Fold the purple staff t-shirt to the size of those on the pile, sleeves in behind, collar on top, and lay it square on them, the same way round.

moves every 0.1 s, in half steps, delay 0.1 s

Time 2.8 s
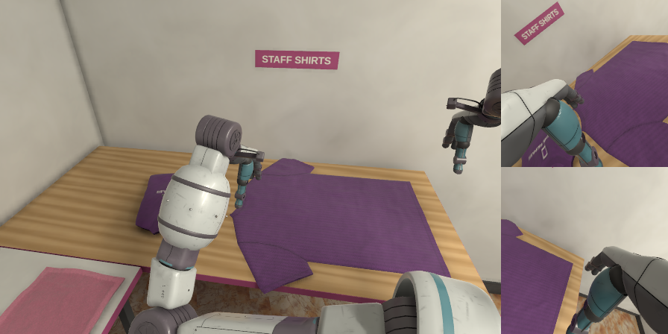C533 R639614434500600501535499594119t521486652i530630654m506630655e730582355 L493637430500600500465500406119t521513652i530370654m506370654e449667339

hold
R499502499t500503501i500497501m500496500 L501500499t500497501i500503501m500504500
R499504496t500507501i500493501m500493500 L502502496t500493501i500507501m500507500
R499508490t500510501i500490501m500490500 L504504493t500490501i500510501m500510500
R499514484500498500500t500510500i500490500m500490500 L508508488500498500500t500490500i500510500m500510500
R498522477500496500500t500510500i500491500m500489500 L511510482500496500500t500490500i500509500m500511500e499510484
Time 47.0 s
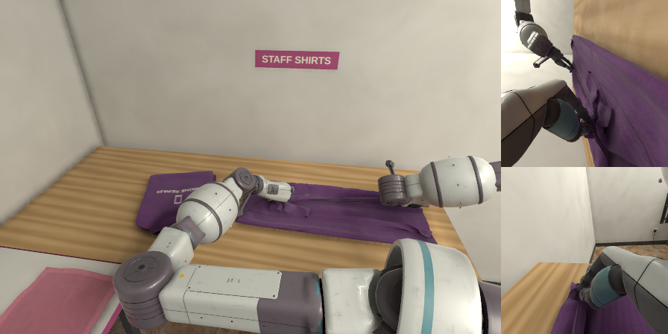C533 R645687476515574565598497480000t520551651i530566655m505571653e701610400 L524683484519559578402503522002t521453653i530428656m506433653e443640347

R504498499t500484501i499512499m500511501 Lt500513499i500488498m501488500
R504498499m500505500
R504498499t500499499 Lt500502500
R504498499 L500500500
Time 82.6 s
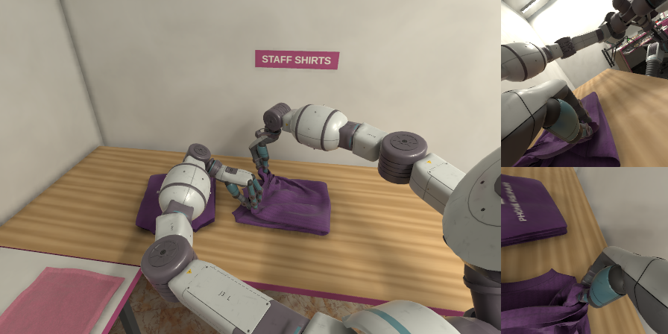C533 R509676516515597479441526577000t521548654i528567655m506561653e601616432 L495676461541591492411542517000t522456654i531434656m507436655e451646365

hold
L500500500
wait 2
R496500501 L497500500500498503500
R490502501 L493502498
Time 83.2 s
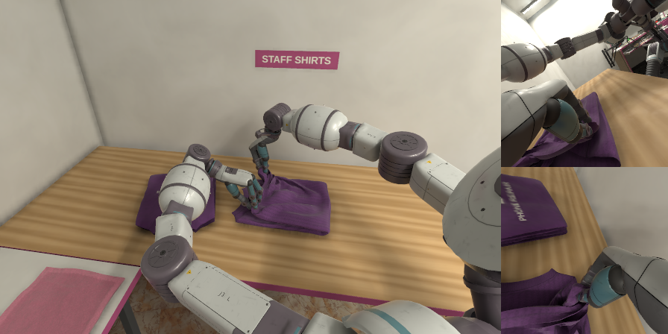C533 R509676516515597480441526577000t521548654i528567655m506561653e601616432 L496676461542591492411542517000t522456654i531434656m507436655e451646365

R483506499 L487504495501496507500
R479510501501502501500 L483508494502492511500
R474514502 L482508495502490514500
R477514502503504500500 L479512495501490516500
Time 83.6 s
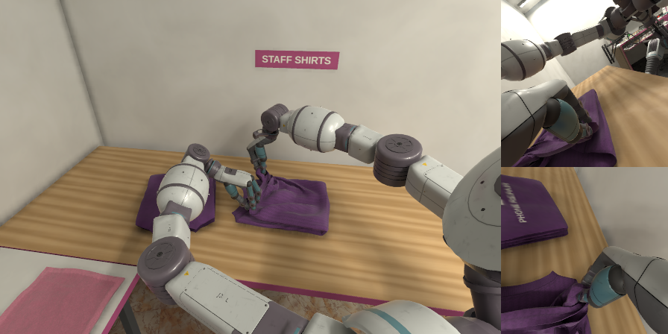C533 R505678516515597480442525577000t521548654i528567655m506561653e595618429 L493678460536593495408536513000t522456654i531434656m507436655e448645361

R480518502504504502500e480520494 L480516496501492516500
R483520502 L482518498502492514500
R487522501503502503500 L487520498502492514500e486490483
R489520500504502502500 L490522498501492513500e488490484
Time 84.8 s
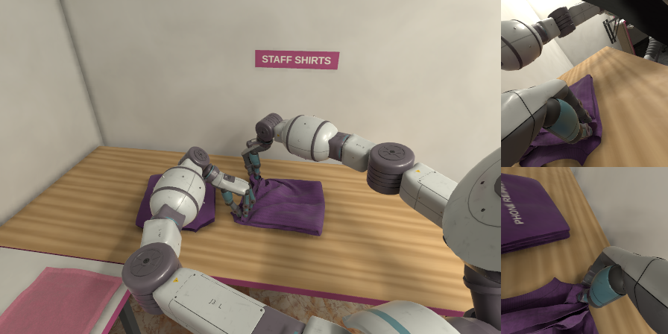C533 R500685517512598483443521580000t521548654i528567655m506561653e593622429 L487685459521598499402521504000t522456654i531435656m507436655e444643356

hold
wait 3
Rt504532486i500478491m501495497 L499500501t503467486i498522490m500509494
R499500501t502510495i501497497m500510500 Lt501488494i499503497m499494498
R499498501t501483499i499519499m500521501 Lt500512499i499480500m499483500
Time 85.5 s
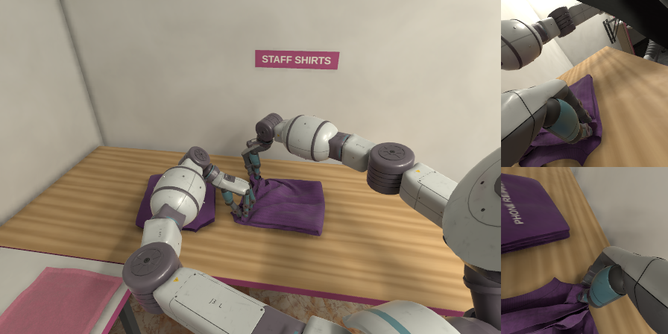C533 R500685517512598483443521580000t521550653i533566655m506562653e593623429 L487685460521598499402521504001t521456654i530435656m507435655e445643356

R497498500501500501500t501474500i499524500m500525501 L497500500500500503500t500522499i500474499m500478500
Rt501470501i498523500m500518501 L497498500t500526501i500474499m500482500
Rt500484501i499513500m500513501 Lt500514500i500487499m500486500
R500498503t499495500i499505499 L500498500501500501500t500503500i500496500m500493500
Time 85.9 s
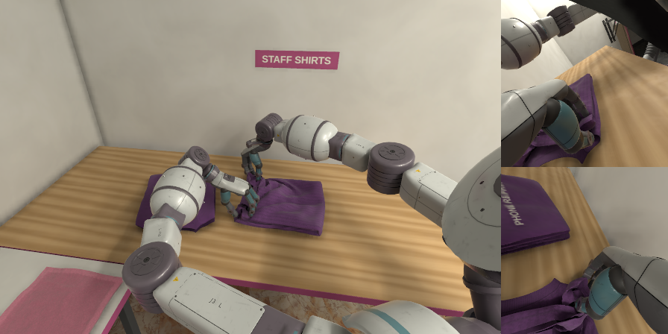C533 R500684517511598484443520580045t522524653i530590655m506588654e594622429 L486684460519598499402519504047t521477653i530408654m506412654e444643356

R499498501501500501500i500501500 L499498501
R499498501t500501500m500501500 Li500501500
L499498501
R499498501501500501500 L500498500500500503500
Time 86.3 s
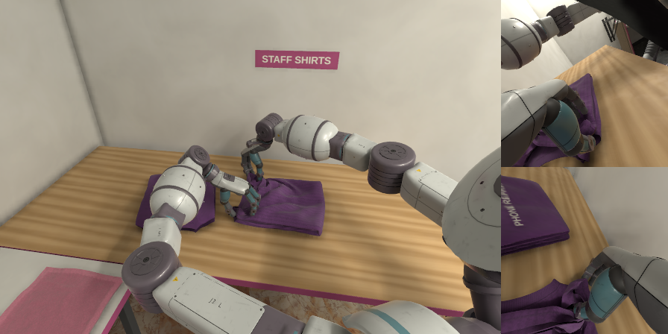C533 R500684518511598484443519580050t521522653i529593655m506593655e594622429 L486684460519598500402519505051t522478653i530407654m506407654e444642356

L497498500
hold
R499498501503500500500 L497496500
R500488500 L499488501500496503500
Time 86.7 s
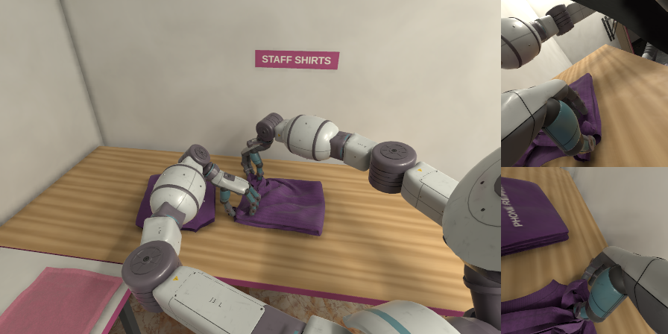C533 R500684518510598485443518580050t521523653i529593655m506593655e595622430 L486684460518598499402518504050t522477653i530407654m506407654e444642356

R501478499503498503500 L499478501500492503500
R504470499504498504500 L500472500500490503500
R504472499 L499472499500490503500
R504474499503498503500 L499472499500490503500
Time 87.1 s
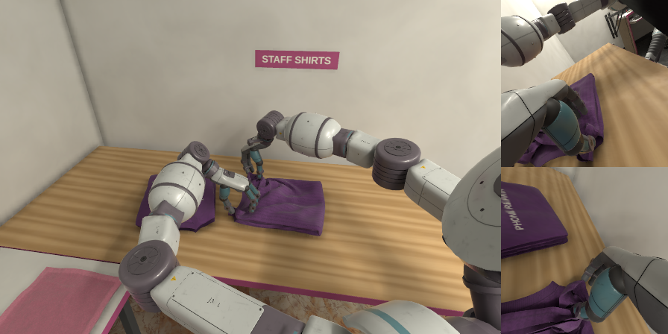C533 R500679518508599488442514580050t521523653i529593655m506593655e600619431 L485679460516599500401516499050t522477653i530407654m506407654e443640355

R506474497503498503500 L499474499500490503500
R523474495504496504500 L509474497498482504500e485480478
R539474489504494504500 L521474497498472504500e480478470
R553476486504494504500 L527472494498468504500
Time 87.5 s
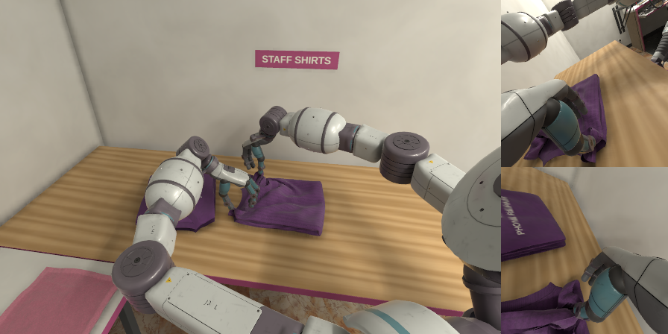C533 R502674517507599491440511579050t522523653i529593655m506593655e610615435 L486674460513599501402513488050t522477653i530407654m506407654e440636351

R554474485504494504500 L530474494500466503500
R553476483503494503500 L527476494500466503500
R551478485503494503500 L527476494499466501500
R551476485501494504500 L524476494497466503500
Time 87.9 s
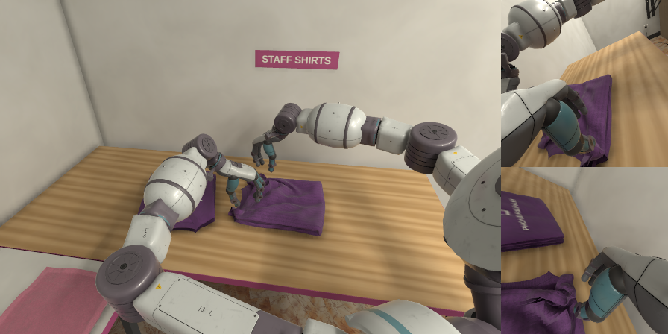C533 R513669514505600495436507577050t522523653i529593655m506593655e628610438 L492669459510599503407510465050t522477653i530407654m506407654e436633344

R553476486501492504500 L527476494498468504500e487474474
R551476485503492503500 L527474494500468503500e488474476
R551476485503494503500 L528474495500468503500e490474477
R551474485504494504500 L526476495498466504500
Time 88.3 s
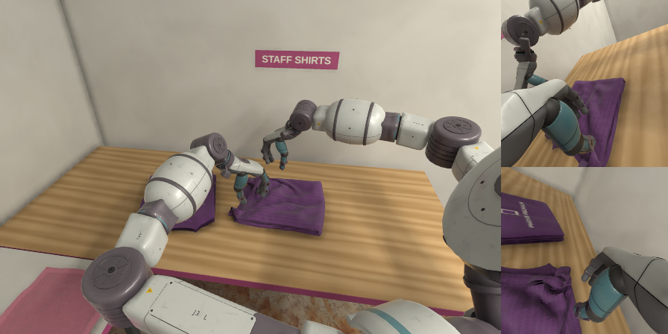C533 R523664511502600498433503574050t522523653i529593655m506593655e643607439 L497664457506600503417507444050t522477653i530407654m506407654e434628339

R549476488503494503500 L526478495498468504500
R531484493 L517484498500480503500
R512496495499498501500
hold
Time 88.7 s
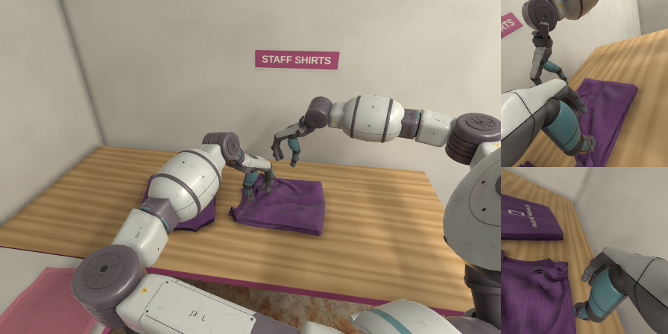C533 R531660508500600500430500572050t522523653i529593655m506593655e652606438 L501660457503600504429505430050t522477653i530407654m506407654e433625338

hold
L500500500
hold
R501498501 L501498499
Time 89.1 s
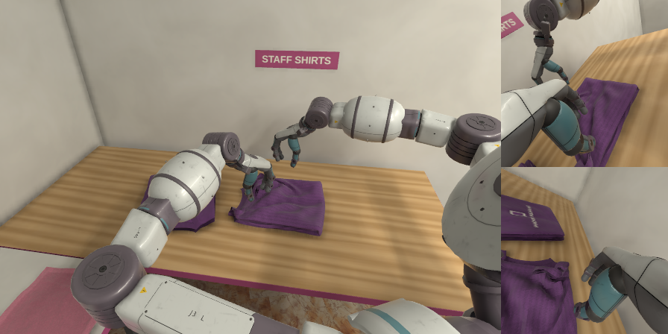C533 R531660508500600500430500571050t522523653i529593655m506593655e652606438 L501660457503600504428505430050t522477653i530407654m506407654e433625337

R501500501 L501500499
hold
L500500500
hold
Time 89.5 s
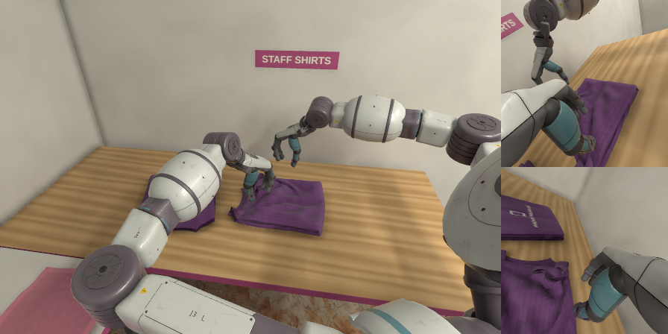C533 R531660508500600500430500571050t522523653i529593655m506593655e652606438 L501660456503600504428505430050t522477653i530407654m506407654e433625337

hold
Rt500502500i500499500m500499500 L503500500500498500500
R503500500t500507499i500496499m500497499 L504500499500494500500t500494500i500503500m500502500
R507500499t500502500i500499500m500499500 L509498497500490500500t500499500i500501500m500501500
R511500498501498499500t500507499i500496499m500497499 L514498498500488500500t500497500i500502500m500501500
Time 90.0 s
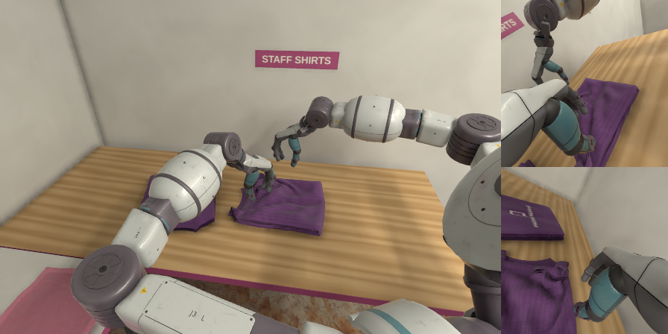C533 R531660508500600500430500571044t522527653i529591654m506592654e653606438 L501660456503600504430505428046t522475653i530408654m506408654e433624337

R513500496503496500500t500498500i500501500m500500501 L521498497500482500500t500501500m500501500
R514500495 L526498495500476500500
R519502494500496500500 L530496494500472500500e499480496
R523502492500494500500 L534496493500468500500i500499500e501476501
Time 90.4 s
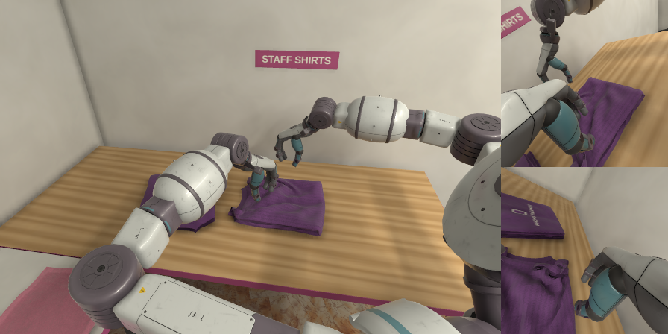C533 R534660508500600501429499570044t522527653i529591654m506591655e656606438 L505660456503600504439505421046t522475653i530409654m506409654e433623336

R526504492503494500500m500500499e530498497 L536496491499464501500
R524504494503494500500 L539498491499464501500
R526502495503494500500 L538496494500464500500
R524508494500494500500 L537502493500462500500
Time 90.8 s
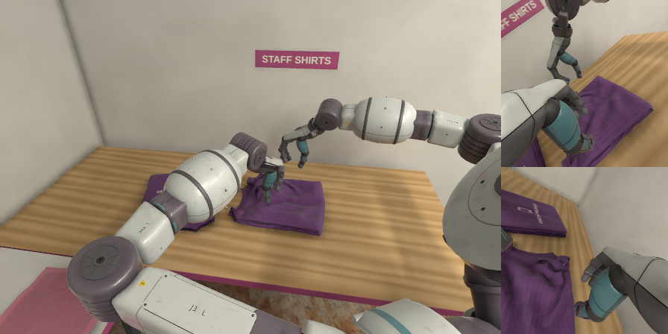C533 R539660506500600503426498567046t521525653i529591654m506591654e663606437 L513659454501600504463504407046t522475653i530409654m506409654e433618338

R523506495501494501500 L538500494499462501500
R523506495501494501500 L538500494499462501500
R523506492503494500500 L537498493499462501500
R523506492503494500500 L536498494500462500500
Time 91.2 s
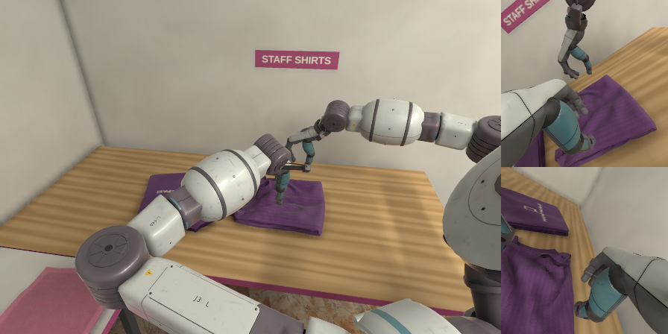C533 R544662505499600504423497564046t521525653i529591654m506592654e669608436 L521659453500600504489504401046t522475653i530408654m506409654e437616344

R523506492503494500500 L534500496500462500500e523484542
R523508495501494501500 L536502494501462501500e525482545
R524510497501494501500 L536504494500462503500e531482551
R523510495501494501500 L537504496500462503500e533484554
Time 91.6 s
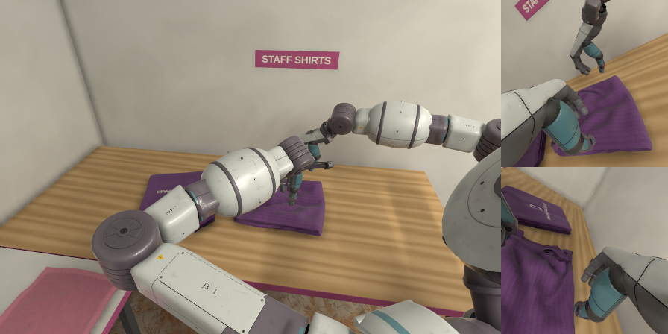C533 R548663503499600506421495561046t521525653i529591654m506592654e673609436 L527659452500600504513504401046t522475653i530408654m506409654e440613350

R524512494503494500500 L536510494501462501500e539488557
R521514494503494500500 L536512494503462503500e540492558
R521514494501494501500e524506494 L536516494501460504500e544492562
R520516495501494501500 L535516497500460503500e551492564
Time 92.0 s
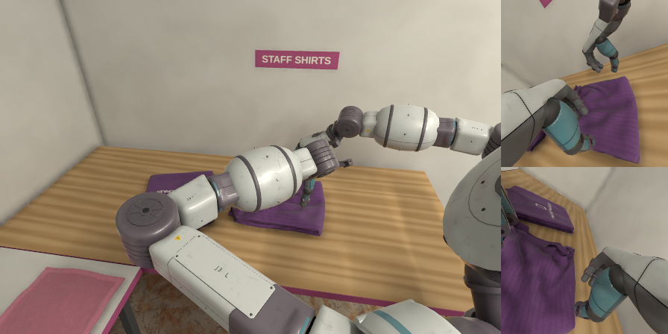C533 R553666502498600508418494557046t521525653i529591654m506592654e680611434 L535661450497600506542506410046t522475653i530408654m506409654e450611364

R520514495503494503500 L535518497500462503500
R520518495504494502500 L534520496500462503500
R519518496503494500500 L531524495500462503500e556490557
R516516496501494501500 L531524498501462501500e559468552
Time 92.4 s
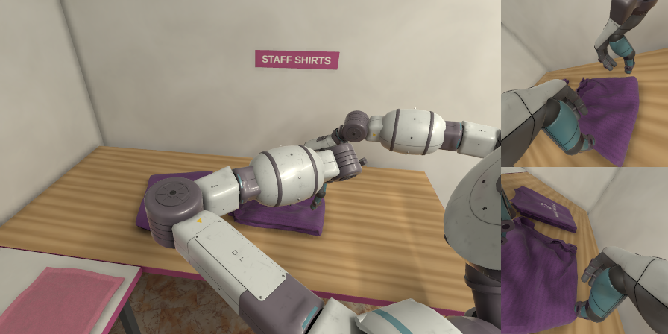C533 R557669501496599510416491553046t521525653i529591654m506592654e684613433 L542664449495600506565508425046t522475653i530408654m506409654e461610376

R514520495501494501500 L530524497501464501500e559458546
R516520496 L528526495500466503500e561462545
R514524495503496500500 L527532494500468503500e562466540
R512526495 L526536498500470503500e557472537
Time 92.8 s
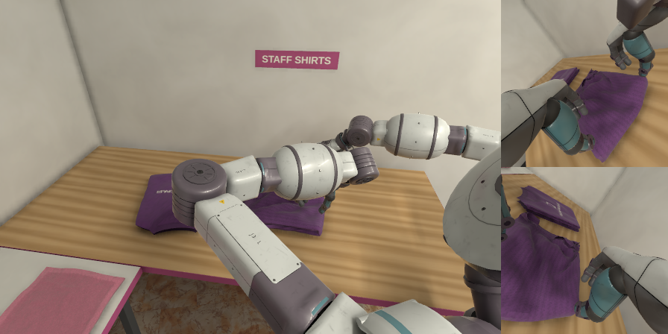C533 R560673500496599511414490550046t521525653i529591654m506592654e688616432 L547670448493600505582509444046t522475653i530408654m506409654e472603384

R509522497500496500500 L521534499500474503500e554470532
R509522497500496500500 L517534498499478501500e549472526
R507516499 L513528499499482501500e540476520
R504510499 L510520499500486500500e533482515
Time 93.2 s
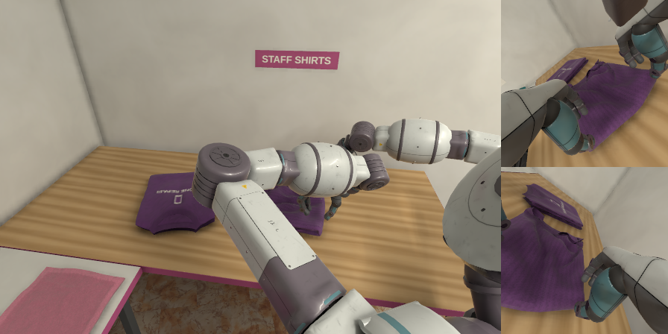C533 R562678500495599512413490547046t521525653i529591654m506592654e690617431 L551677448491599504591510459046t522475653i530408654m506409654e483597390

R503510497 L506514497500492500500e521484508
L503508500500496500500e518482505
hold
R500500500 L501500501500498500500
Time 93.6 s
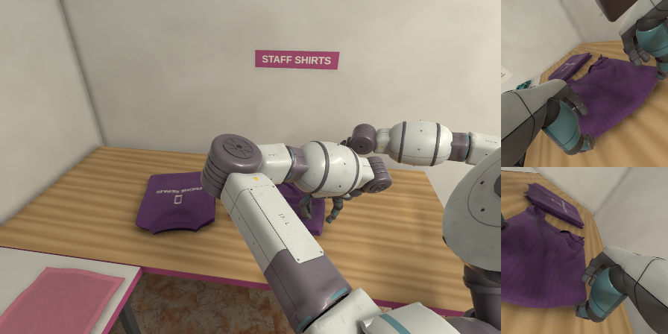C533 R563679500495599512413490547046t521525653i529591654m506592654e690618431 L552680448490599504593511465046t522475653i530408654m506409654e486594391

hold
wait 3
L499500499
R499502501 L497500500
hold
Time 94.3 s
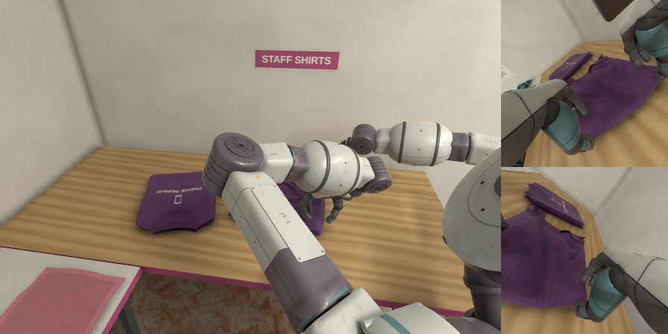C533 R563679500495599512413490547046t521525653i529591654m506592654e690618431 L552680448490599504593510465046t522475653i530408654m506409654e486594391

hold
hold
R499502499501500501500 L500504500e506490500
R499506499 L500510500e511482500
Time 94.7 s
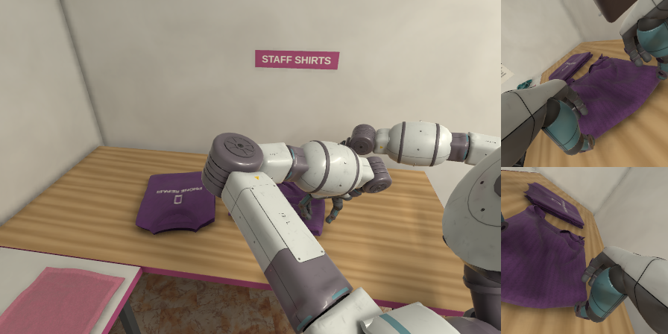C533 R562680500495599512413490547046t521525653i529591654m506592654e690618431 L552680448490599504593510465046t522475653i530408654m506409654e486594391

R501514499500502503500 L500516500500500503500e517480503
R501522499500504503500 L499522499e515488505
R501524499500506503500 L496524501e510498505
R500526497500506503500 L496526501501500501500e505510506
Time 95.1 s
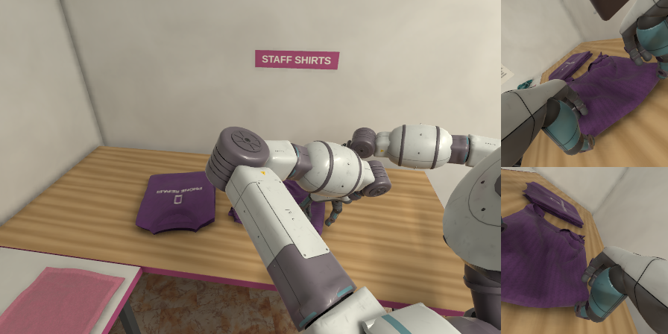C533 R563684499494599513414488550046t521525653i529591654m506592654e691620431 L552684448489599504593512465046t522475653i530408654m506409654e489591391

R499524499500504503500 L496526501e507512507
R499522499500504503500 L497524500501500501500
R500518500 L497518500501500501500
R501514499501502501500 L499514499
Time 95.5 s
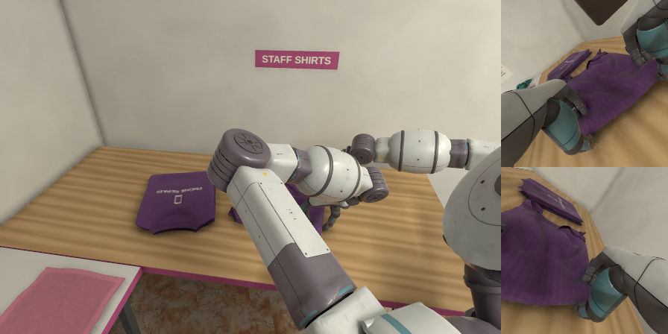C533 R562688499492599513416487552046t521525653i529592654m506592654e691622431 L551688448488599505593513465046t521475653i530409654m506409654e490593393

R500506500
Ri501499501
Rt500502500
Rt500506500i500497500m500498500 Li500501501
Rt500509499i500495499m500497500 L499508501500500503500
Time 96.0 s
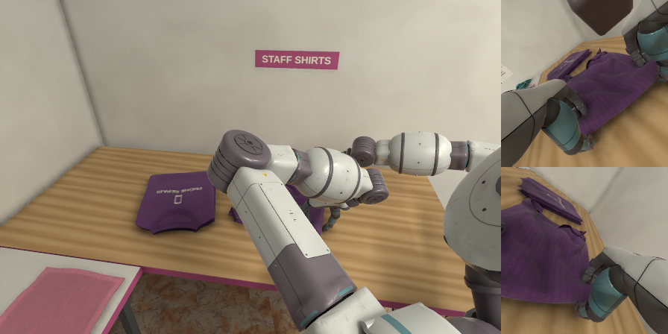C533 R562688499491599514416486552045t522526653i530592655m506592654e691623431 L551688448488599505593513465046t522475653i530408654m506409654e490594393

Rt500506499i500496499 Lm499499501
Rt500502500m500498500
Rt500499500i500499500
Li500500499
Rt500498500 Lt500501501
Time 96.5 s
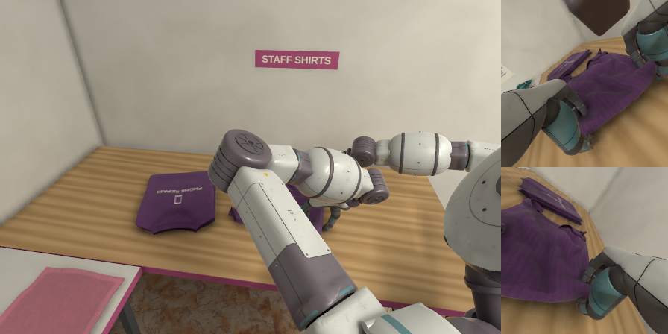C533 R562688499491599513416486552037t522532652i530589654m506588654e691623431 L551688448487599505593514465046t521475653i530409655m505409655e490593393

R500502503499502499500 L497506500499500499500
R499500501497502497500 L497504500497500497500m501500500
R499498501495500494500i500500501 L497502500497500494500
R497494500493500493500t500499500 L499496501496500493500
R497492500492500491500t500499501 L499492501497500491500m500499500
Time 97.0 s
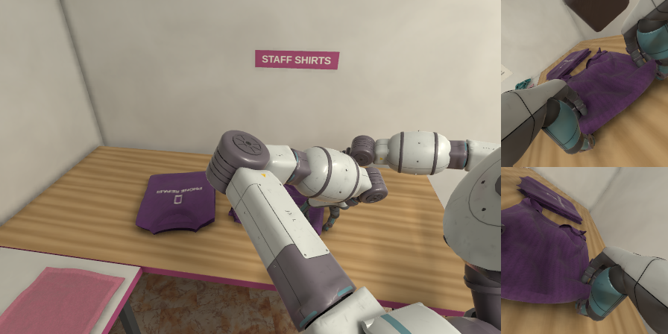C533 R562688499494599511416489553038t521530652i530589655m506588654e690621431 L551688448490599504593511465046t522476654i530409654m506409655e488594392

R496494498493500493500i500499499 L499492501497500491500t500500499i500499500
R497496500496500496500 L497494500
L500498500499500496500
hold
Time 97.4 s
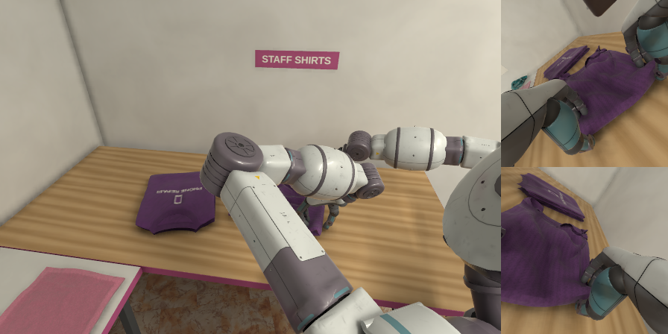C533 R562687499498600507416494553039t521529653i530588654m506588654e688620432 L551687448494600502593506465047t522476653i530408654m506408655e485594390

L500500500
Li500501500m500501500
hold
hold
hold
